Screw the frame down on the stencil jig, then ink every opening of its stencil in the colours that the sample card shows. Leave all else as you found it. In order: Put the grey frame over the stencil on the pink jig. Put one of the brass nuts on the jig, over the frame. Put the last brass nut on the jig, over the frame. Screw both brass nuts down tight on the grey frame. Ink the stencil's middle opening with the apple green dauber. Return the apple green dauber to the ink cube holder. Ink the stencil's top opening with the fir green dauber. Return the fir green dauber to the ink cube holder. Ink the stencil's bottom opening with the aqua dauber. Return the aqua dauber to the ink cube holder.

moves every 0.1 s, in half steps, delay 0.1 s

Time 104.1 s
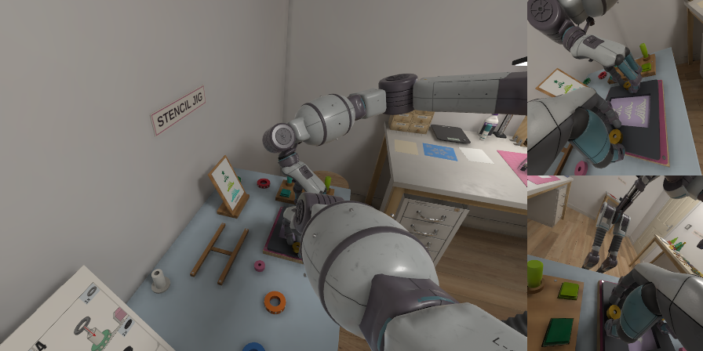C535 R540640410500600499577500436032t522532653i533584655m509583654e616566469 L528641373501600499535499406031t521468653i534416655m509417654e553545243

R500498500502480499500 L498498501501484502500
hold
hold
R500500500502502499500t500501500i500499500 Li500501500m500501500
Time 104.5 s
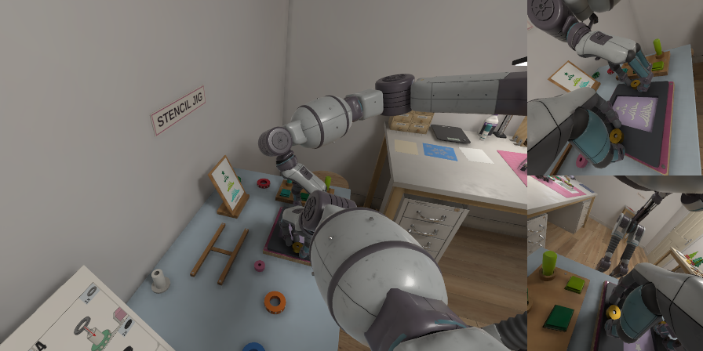C535 R540640410500600499585500448032t522532653i533584655m509583654e611566466 L528641373500600500545500411031t521468653i534416655m509417654e554552241

Rt500504500i500495500m501496500 L499502498500502500500t500496500i500505500m500504500
R499502498500504500500t500505500i500495500 L499502498500504500500m500505500
R500502500500504500500i500495500m500496500 L500502500500504500500t500496500i500506500m500505500
R501502502500504500500t500499500i500494500m500495500 L501500502500504500500t500497500i500501500m500505500
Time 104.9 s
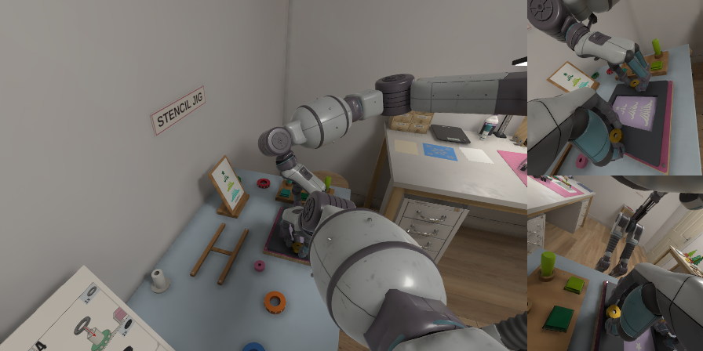C535 R540640410500600500584500446025t522534653i533580655m509580654e611566466 L528641373500600500544500410024t521465653i534420655m509421654e554552241

R500502500500508500500i500499500 L502502499500506500500t500501500i499501500m501500500
R500502500500528500500t500508498i500497499m500498499 L502502499500522500500t502487497i499507498m500505498e493470508
R500502500500552500500t502523494i499491497m499493497e533500527 L502502499499540498500t503474492i498514496m499511495
R501500502500564500500t504535488i498484494m499487494 L500500500499550498500t504468488i497518494m499516493
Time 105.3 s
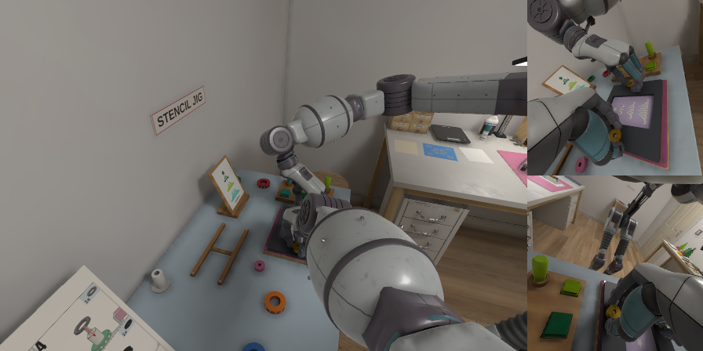C535 R540640410500600500576500435022t521535653i534578655m509577654e613566467 L528642373500600500534500406020t522462653i534421655m509422654e554550242

R501500502500568500500t505536486i497482493m499486493 L501500502500552500500t503467487i497519493m499516492
R502500499500568500500t506536486i496481493m499484493 L500500500500552500500t504466486i497520493m499517492e498518513
R502500499498570501500e562494541 L500500500500552500500m499517493
R502500499498574501500 L501500502500556500500
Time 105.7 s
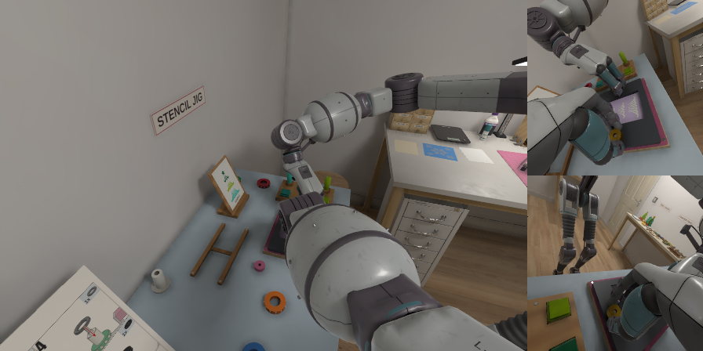C535 R540641410501600501537500407019t519538653i534577654m509577654e623567474 L528642373500600500498500400018t522462653i534422655m508423654e553548244

R502500499499586503500t507536486 L501500502500566500500e501554531
R500500500501596502500e582474548 L501500502499574498500
R500500500499592503500 L504500503499572498500t501466486m500515493
R500500500499580503500e559470531 L504500503499562498500e496520559
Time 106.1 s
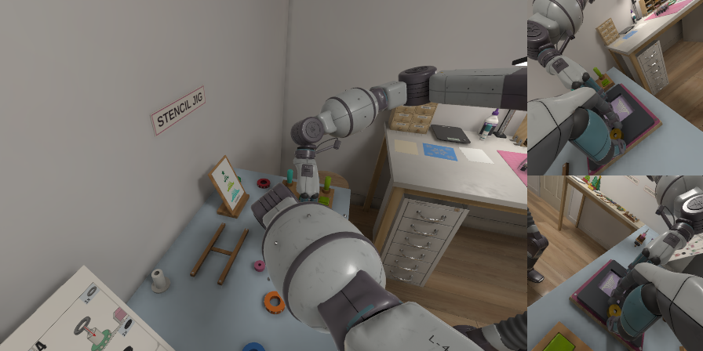C535 R540641410502600501477501403019t520538653i534577654m509576654e637563483 L528642373500600500453500412017t527462653i534422655m507426654e553558250

R501500502499572503500 L505500502500556500500t496466487
R500500500499568503500 L505500502498554501500
R502500499501566502500 L505500502498552501500t494466486m501513494
R502500499501564502500e530514508 L505500502497552499500e497496561
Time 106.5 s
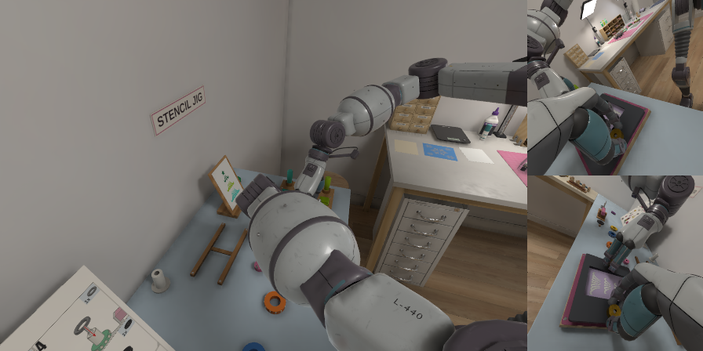C535 R540641410501600500432501427019t521537653i534577654m509576654e647558487 L528642373500600501423501436017t528462653i534423655m507426653e552561261

R501500497500562500500e531538501 L504500500497552499500t492466486m501512494
R502502499500566500500e529558495 L506500499498554501500
R502502499501572502500e522564490 L508500498498558501500
R502502499503576501500 L505500497497560502500m500509495
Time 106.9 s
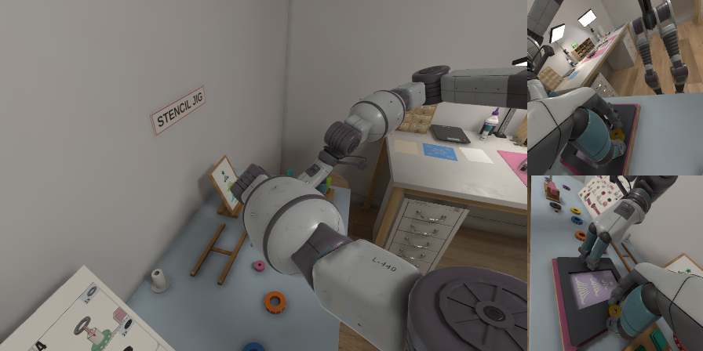C535 R540641410502600499406501465019t520537653i533577654m509576653e653564488 L528642374501600501406501467017t524463653i534422655m508428653e552561273

R502502499503584501500 L505500497497566502500
R500502500503592501500 L505500497497572502500e505486571
R501502502504600500500t509536485 L504500495498578501500
R501502502503608498500e429566446 L503500496498586501500t494464486m500509496e507478570
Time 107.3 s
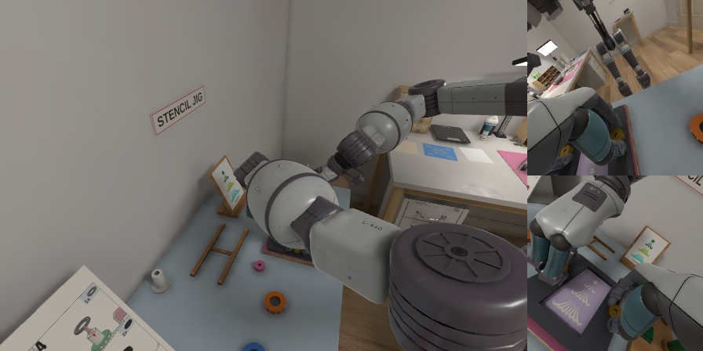C535 R540641410500600499403500524019t518537653i533576654m509576654e651575484 L528642374501600501401501512018t525463653i534422655m508427653e552560287

R501500502503598498500e422548447 L503500498497578502500
R501500502505560497500 L502500499495546503500
R501500502505522497500t514536486 L500500496497518504500t500464486m500507498
Lt511469489i496524492m500507498
